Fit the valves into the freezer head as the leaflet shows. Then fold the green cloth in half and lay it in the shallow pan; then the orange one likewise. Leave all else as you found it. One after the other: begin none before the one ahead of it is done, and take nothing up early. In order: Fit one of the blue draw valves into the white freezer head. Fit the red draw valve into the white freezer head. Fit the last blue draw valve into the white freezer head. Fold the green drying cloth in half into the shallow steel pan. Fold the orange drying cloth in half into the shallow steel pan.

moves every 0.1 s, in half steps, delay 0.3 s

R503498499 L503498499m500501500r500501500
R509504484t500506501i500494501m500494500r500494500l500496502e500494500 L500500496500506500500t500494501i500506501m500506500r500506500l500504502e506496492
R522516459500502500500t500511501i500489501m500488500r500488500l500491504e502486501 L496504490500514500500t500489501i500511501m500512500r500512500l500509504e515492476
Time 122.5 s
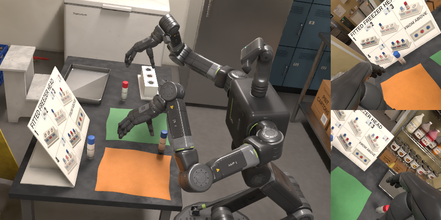C534 R498695625500600500401500488096t515488623i521606624m504606625r487607622l472604602e548700679 L502714526500600500599500512096t515512623i521394624m504394625r487393622l472396602e555718477

R534528434t500511501i500488501m500488500r500488500e501474498 L492510483500520500500t500488501i500512501m500512500r500512500e523488462
R542536416500502500500t500512500i500488500m500488500r500488500e497466492 L490514478500526500500t500487500i500512500m500512500r500512500e527488457
R545540408500504500500t500512500i500489500m500488500r500488500l501494503e494458484 L489514480502528501500t500488500i500511500m500512500r500512500l501506503e524494464
R548542407t500512500i500489500m500488500r500488500l501490503e490448472 L490510483502524501500t500488500i500511500m500512500r500512500l501510503
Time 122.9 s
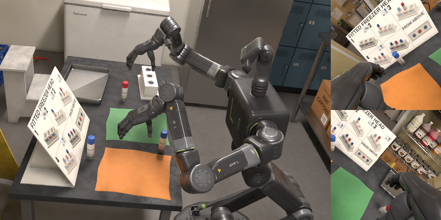C534 R500697622500600500401500489091t515494624i521599625m504600625r487600622l472600604e548699679 L501715525500600500600500508091t515506624i521401625m504400625r488400622l472400604e557717475

R547542409500504500500t500512500i500489500m500488500r500488500l501488502e484454465 L494506489502514501500t500488500i500511500m500512500r500512500l501512502
R547540409t500505500i500498500m500499500r500495500l500491501e475464450 L498500495499506502500t500494500i500502500m500501500r500505500l500509501
R547542409498504499500t501517498i500492499m500497499r500496500l500493500e473464441 Lt501483498i500508499m500503499r500504500l500507500
R546542411t500501500i500497500m500497500r500498500l500497500e471470429 L502498501t500499500i500503500m500503500l500503500
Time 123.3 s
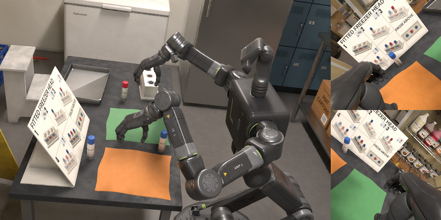C534 R509706602500600501400500491057t515510624i521583626m504583625r488583622l473588609e547691677 L499718521500600500599500489057t515489624i521417626m504417625r488417622l473412609e561716468

R547542409500504500500t500505500i500495500m500496500l500497500e470468422 Lt500495499i500506499l500503500
R547542409t501514497i500490499m500492499e473470415 Lt499506500i500499500
R545540408499504502500t500498500i500501500m500499500e475476405 Lt500503500i500499500
R546540411e477488401
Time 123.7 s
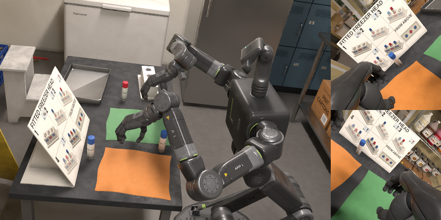C534 R518715584500600500400500493041t515521624i521576625m504578625r488577622l473580609e542683665 L498718521500600500599500487040t516479624i521424625m504422625r488422622l473420609e562716467

R541538419500504500500e487478408
R535528432e496474422
R525520456
R512508481
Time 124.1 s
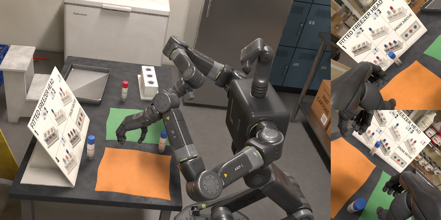C534 R527724566500600501400500496040t515520624i521575625m504576625r488577622l473579609e536679647 L498718521500600500599500487043t515482624i521424625m504424625r488423622l473421609e562716467

hold
hold
R503498503
hold
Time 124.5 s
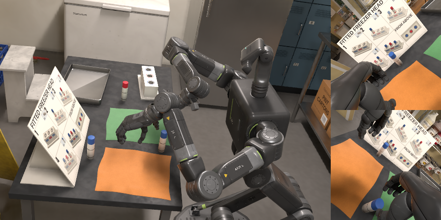C534 R530727558500600501400500497043t515518624i521576625m504576625r488577622l473579609e536675635 L498718520500600500599500487044t515482624i521424625m504424625r488423622l473421609e562716467

hold
L504496502
R503496503 L505496504
hold
hold
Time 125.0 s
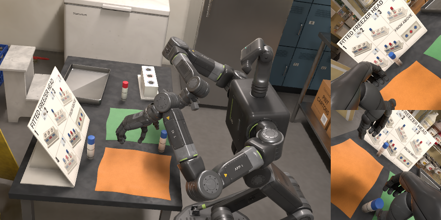C534 R530727558500600501400500497043t515518624i521576625m504576625r488577622l473579609e535675635 L498718521500600500599500487044t515482624i521424625m504424625r488423622l473421609e562716467

hold
R503520503t500503500i500497500m500497500r500496500l500497500
R502542505498500499500t500504500m500499500l500496500
R501556507t501514498i500493499m500496499
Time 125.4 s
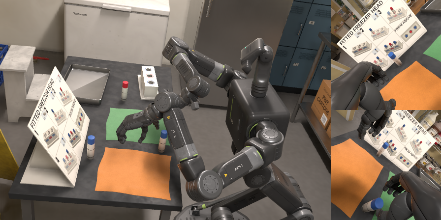C534 R531727558500600501400500497043t515518624i521576625m504576625r488577622l473579609e536675635 L499718521500600500599500487044t515482624i521424625m504424625r488423622l473421609e562716467

R500548504t500499500i500499500m500499500
R501530503t500508498i500495499m500496499
Rt499495501i500501501m500499501
R502498501499500502500
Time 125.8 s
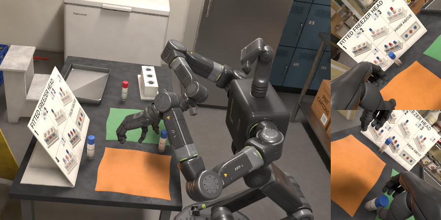C534 R530735559500600500400500497031t516526623i521571625m504573625r488573622l473575609e534679635 L499718521500600500599500487044t515482624i521424625m504424625r488423622l473421609e562716467

Rt500498501i500499500m500499500r500497500l500497500
Rt500506501i500492500m500493500r500491500l500492500
Rt500511500i500488500m500488500r500488500l500488500
Rt500503500i500497500m500498500r500494500l500494500
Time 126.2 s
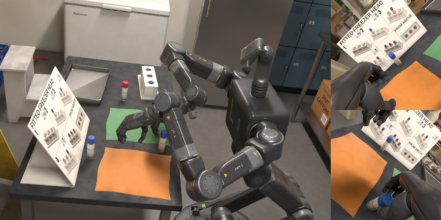C534 R530738558500600500400500497034t515523624i521572626m504572625r488573622l473575609e534681635 L499718521500600500599500487044t515482624i521424625m504424625r488423622l473421609e562716467

Rt501510497i500495498m500499499r500496500l500496500
Rt502522492i499490496m500498498
Rt504531487i499484494m500493497
R504498502t503528489i499482494m500492497
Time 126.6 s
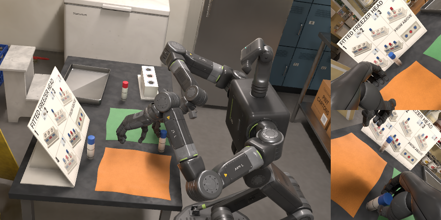C534 R530738558500600500400500497024t515527625i521565626m504565625r488563622l472565609e534681635 L499718521500600500599500487044t515482624i521424625m504424625r488423622l473421609e562716467

Rt503528489i499480493m501490496r500499500l500499500
Ri499479493m501489496
R501498503t504529488
Ri499479492
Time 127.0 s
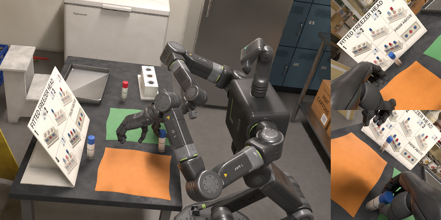C534 R531738558500600500400500497019t515532623i521566626m503566625r488561622l472564609e534681635 L499718521500600500599500487044t515482624i521424625m504424625r488423622l473421609e562716467

Rt504530487i499479492
Rt504531486i499478492
hold
hold
R499498502
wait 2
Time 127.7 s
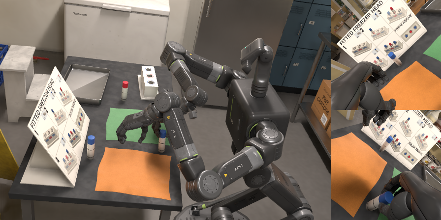C534 R531738559500600500400500497019t515532623i521566626m504566625r488561622l472563609e534681635 L499718521500600500599500487044t515482624i521424625m504424625r488423622l473421609e562716467

hold
R503494503 L502494501
R504484502e504488500 L504484502e501492507
R504470502e508474501 L504468502e504480510
R504458502499500502500e513460501 L506454502e508466512
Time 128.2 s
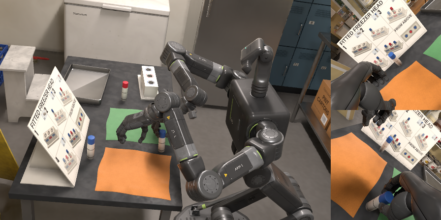C534 R530738559500600500400500497019t515532623i521566626m504566625r488561622l472563609e534681635 L499718521500600500599500487044t515482624i521424625m504424625r488423622l473421609e562716467

R503452503e514454504 L506450502e508458512
R501440503e516446504 L503442503e505452513
R499440502e516448504 L501442503e505452513
R501446503e514450504 L499446502e506454511
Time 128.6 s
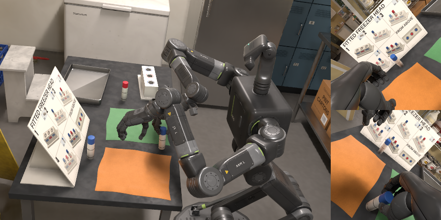C534 R531733559500600500400500497019t515532623i521566626m504566625r488561622l472563609e535677636 L499713521499600500599501487044t515482624i521424625m504424625r488423622l473421609e562712469

R502450501t504530487m501488495e512452503 L501450503e507456509
R502454501e510456502 L501456503e508458508
R502456501e508458501 L502456501e508460506
R501456503e508456501 L502456501e508458508
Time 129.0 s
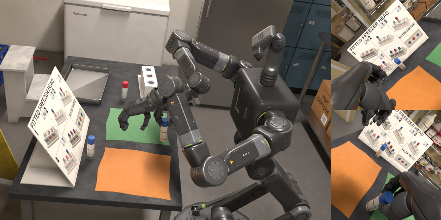C534 R531722559499600500400499497019t515532623i521566626m504566625r488561622l472563609e538666637 L499702521500600500599500487044t515482624i521424625m504424625r488423622l473421609e563702471

R501450503e510452502 L501450503e506456507
R501450503e508454501 L501452503e503456508
R501454503e506456500 L501454503e503460508
R501456503e506456502 L501456503e504460506
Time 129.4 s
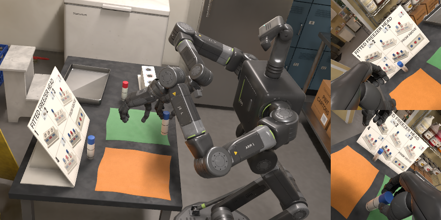C534 R531714558499600500400499497019t515532623i521566626m504566625r488561622l472563609e540657637 L499694521500600500599500487044t515482624i521424625m504424625r488423622l473421609e565694473

R501456503e504458500 L501456503e504460506
R502454501e504456500 L502454501500500500500e501460507
R502456501e503458499 L502458501e501464507
R502462501e500460500 L502464501e502466505
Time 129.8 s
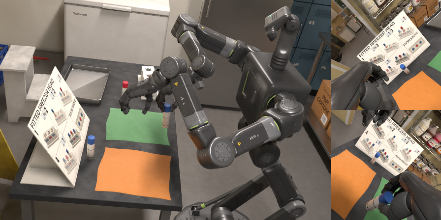C534 R530705559499600500400499497019t515532623i521566626m504566625r488561622l472563609e542648637 L499685521500600500599500487044t515482624i521424625m504424625r488423622l473421609e566685474

R501470503e500468500 L501470503e502472505
R503482503501500498500e498480499 L501480503e500486506
hold
hold
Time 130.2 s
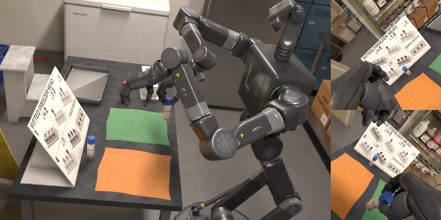C534 R530696559499600500400499497019t515532623i521566626m504566625r488561622l472563609e542639637 L499676521500600500599500487044t515482624i521424625m504424625r488423622l473421609e566678476

R502496501
hold
hold
R502464505
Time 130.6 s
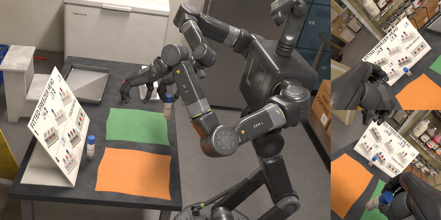C534 R530694559500600500400500497019t515532623i521566626m504566625r488561622l472563609e542637637 L499674521500600500599500487044t515482624i521424625m504424625r488423622l473421609e566676476

R500438515
R493452552
R488492590
R484520615
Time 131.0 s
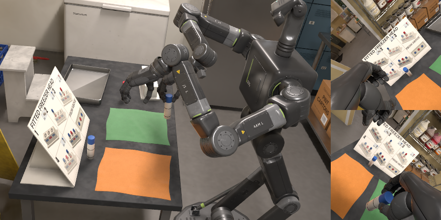C534 R530692559500600500400500497019t515532623i521566626m504566625r488561622l472563609e542636638 L499674521500600500599500487044t515482624i521424625m504424625r488423622l473421609e566676476

R484528619
R485530617
R486528616
R484528615
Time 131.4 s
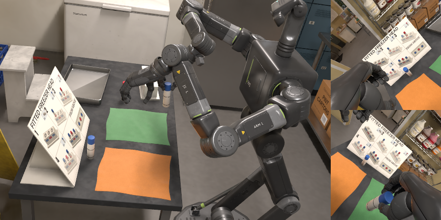C534 R528688573500600500400500497019t515532623i521566626m504566625r488561622l472563609e546635653 L499674521500600500599500487044t515482624i521424625m504424625r488423622l473421609e566676476

R484528615
R484528615
R485528613t503529488
R484530615
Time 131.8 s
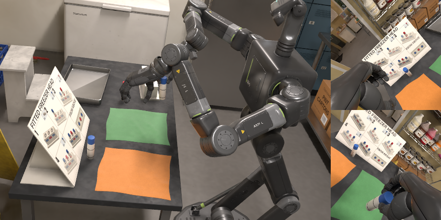C534 R524695597500600500400500497019t515532623i521566626m504566625r488561622l472563609e555642677 L499674521500600500599500487044t515482624i521424625m504424625r488423622l473421609e566676476

R485528613
R484528615
R486526611
R486528611
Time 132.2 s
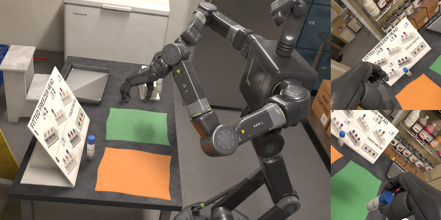C534 R521700617500600500400500497019t515532623i521566626m504566625r488561622l472563609e572650696 L499674521500600500599500487044t515482624i521424625m504424625r488423622l473421609e566676476

R484528610
R485528613
R484526610
R487522597
